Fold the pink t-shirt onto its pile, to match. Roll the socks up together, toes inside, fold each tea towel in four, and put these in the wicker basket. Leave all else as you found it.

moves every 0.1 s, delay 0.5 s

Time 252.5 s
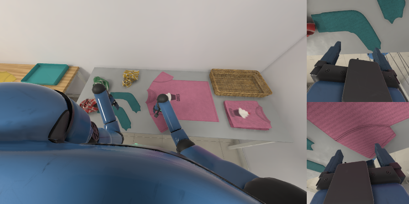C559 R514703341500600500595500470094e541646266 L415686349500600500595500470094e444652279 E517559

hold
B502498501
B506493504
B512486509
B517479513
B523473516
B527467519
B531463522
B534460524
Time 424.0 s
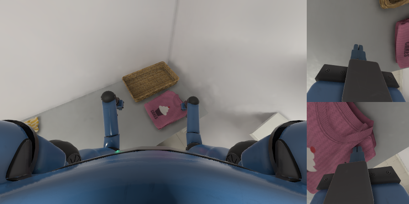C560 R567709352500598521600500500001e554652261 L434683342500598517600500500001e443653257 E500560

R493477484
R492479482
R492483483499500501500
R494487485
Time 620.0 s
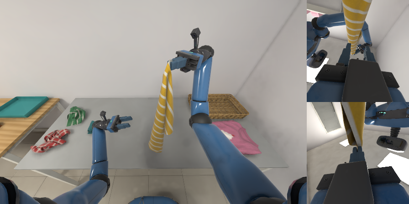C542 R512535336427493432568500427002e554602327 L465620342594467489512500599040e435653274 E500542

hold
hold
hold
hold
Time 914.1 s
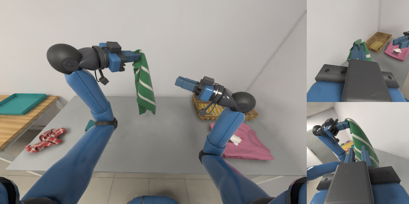C542 R523554345413490548545521587022e569638299 L483536362570518569560537429002e442605327 E500542

R501502500499499501516 L500499499
R502505500497498503500 L500498499
R504509500494498504500 L500496498501501500500
R505513500492497505500 L500495497
R506516500490495507500 L500495496502501501500
R507518500489495509500 L500495496502501501500
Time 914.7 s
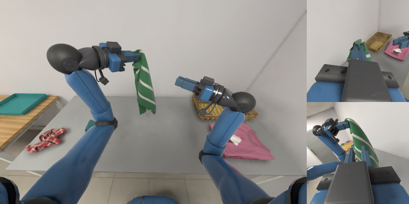C542 R523554345413490547545522587022e569638298 L483536362570518569560537429002e442605327 E500542

R507519500489495509500 L500494496502502500500
R507519501488494509500 L500494496502502500500
R506519501488494509500 L499494497
R506519501488495509500 L499494497502501500500
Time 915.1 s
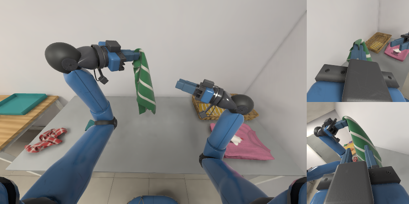C542 R525560345411488544537536586038e569642293 L483534361571517568559538429002e441603328 E500542

R505519500489495509500 L500494496502501501500
R505519500489494509500 L500494496502501501500
R505519501488494508500 L500494496502502500500
R504519501488494508500 L500494497502502500500
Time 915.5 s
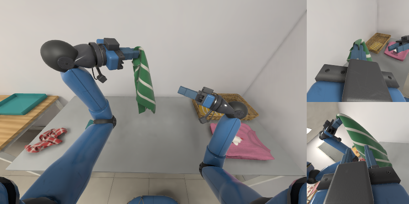C542 R528568345410483539525553581038e567648284 L483532359572516567558540429002e440601328 E500542

R503520501488494509500 L500495497
R504519501488495509500 L500495497502501500500
R503519500489495508500 L500494496502501501500
R503519500489494509500 L500494496502501501500
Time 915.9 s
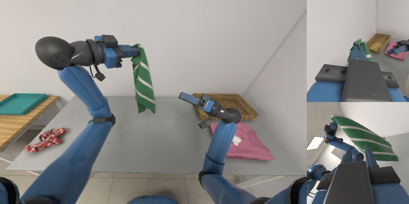C542 R530576346409477535510569572038e565652277 L483529358573515567556543429002e439600329 E500542

R502519500488494509500 L500494496502502500500
R501519501488495508500 L500495497
R501519501489494508500 L500495497501501500500
R501519500489493508500 L500495497502501501500
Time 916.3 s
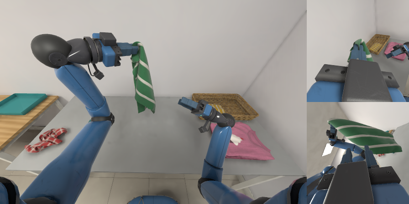C542 R532585346410471533495581558038e563654270 L483527357574513566555545429002e438598329 E500542

R500519499490491508500 L500495497502501500500
R499518499491490507500 L500495496501501500500
R499519500491490507500 L500495496501501500500
R500519500491490507500 L500495497502501500500
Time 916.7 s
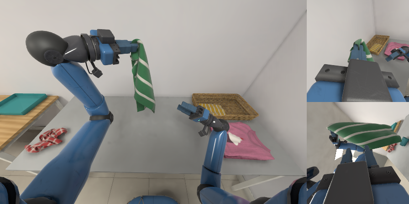C542 R533594347412464530477589540038e560656264 L483525355576512564553546429002e437596330 E500542

R499519499490490507500 L500495497502501500500
R499519500490490507500 L500495497501501500500
R499519500491490507500 L500495497501501500500
R499519499491490507500 L500495497502501500500
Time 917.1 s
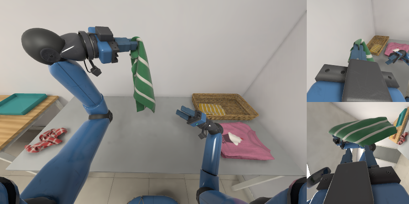C542 R533602346412458524464590525038e559657262 L483523354576511564552548429002e437595330 E500542

R498519499490490507500 L500495497502502500500
R498519500490490507500 L500495497
R498519500491490508500 L500495497501501500500
R498519500491490508500 L500495497502501500500
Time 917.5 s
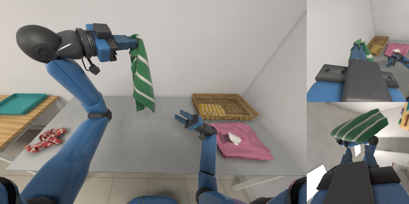C542 R533611346414451517451587505038e558657262 L483521353577510563551549429002e436593331 E500542

R497519500491490507500 L500495497502501500500
R497519500491490507500 L500495497502501500500
R497519500490490507500 L500496497
R496519500490490507500 L500496497501501500500
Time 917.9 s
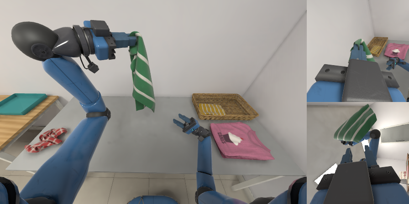C542 R532619346418444512442580484038e558657263 L483519351578509561549551430002e435592331 E500542

R496519500491490507500 L500495496502501500500
R496519500491490507500 L499495497502501500500
R496517500492491506500 L500496498
R496514500493493505500 L500497498501501500500
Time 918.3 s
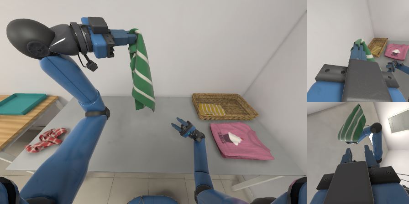C542 R531628346424436509437569464038e557656264 L483517350579507560548553430002e434591331 E500542

R497510500495495504500
R498507500497496502500 L500498498
hold
R500500500
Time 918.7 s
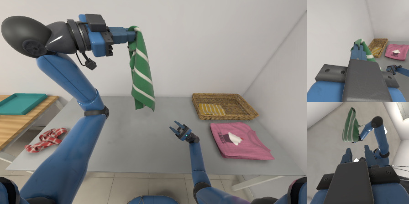C542 R529636346430429507437556446038e556656267 L483515349580506560548554431002e433589331 E500542

hold
hold
hold
R499500500501502500500
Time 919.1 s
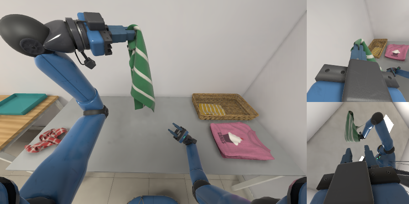C542 R528641347433426507439549438038e556655269 L483514349580505559547555431002e433589332 E500542

R499499500503504500500
R498498501505506500500
R497498501507509500500
R497498501509511500500
R496497501511513499500
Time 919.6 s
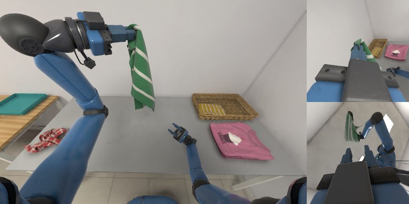C542 R528641347433426507438550440038e556655269 L483514349580505559547555431002e433589332 E500542

R496497502512514499500
R496497502511514499500
R496497502511514499500
R496497501511514499500
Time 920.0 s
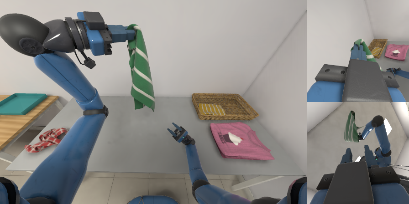C542 R527640347434425508431556455038e556655269 L483514349580505559547555431002e433589332 E500542

R497497502511513500500
R496497502511513500500
R496497501512514499500
R496497501512514499500
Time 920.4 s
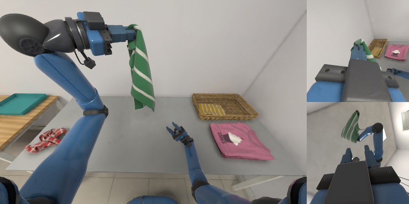C542 R525638348435425509425563482038e555655268 L483514349580505559547555431002e433589332 E500542

R496497502511514499500
R496497502510514499500
R496498501510514499500
R496497501511514499500
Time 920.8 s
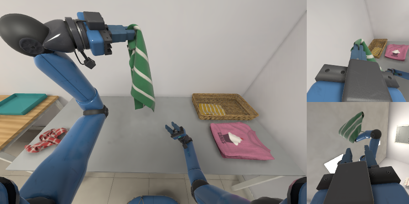C542 R523637349436424509424565506038e554655269 L483514349580506559547555431002e433589332 E500542

R496497501511514499500
R497497502511514499500
R497497501511514499500
R496497501510514499500
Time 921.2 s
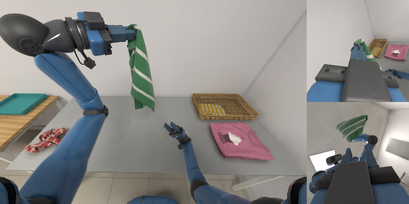C542 R521636350437423510429563532038e554655268 L483514349580505559547555431002e433589332 E500542

R495498501510514499500
R496497501511514499500
R496497501511514499500
R496497502510514499500
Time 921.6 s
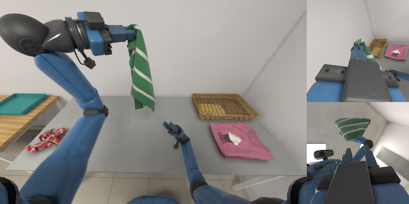C542 R520635351438422511442555560038e553655268 L483514349580506559547555431002e433589332 E500542

R496497501510514498500
R496497501510514498500
R496497501510514499500
R497497501510514499500
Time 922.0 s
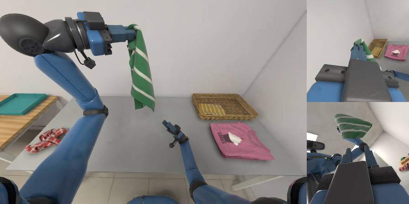C542 R518634351439422511455546577038e553655268 L483514349580505559547555431002e433589332 E500542

R496497501510514498500
R496498501510514498500
R496498501510515498500
R496497501510515498500
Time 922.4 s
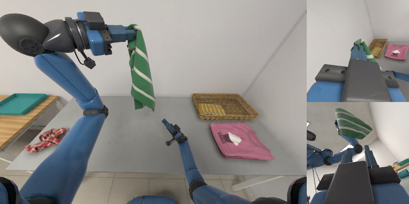C542 R516633352440421512477532592038e552655268 L483514349580505559547555431002e433589332 E500542

R496497501510514499500
R496497501510514499500
R496497501510514498500
R496497501510515498500
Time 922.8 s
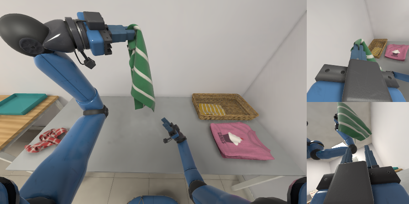C542 R514632352440421513499517599038e552655268 L483514349580506559547555431002e433589332 E500542

R496497501510515498500
R496497500510514498500
R496497501510514498500
R496498501509514498500
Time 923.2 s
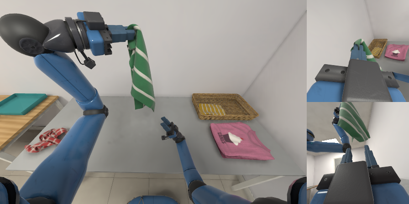C542 R513631353441420514521502598038e551655268 L483514349580505559547555431002e433589332 E500542

R498499500505509499500
hold
hold
hold
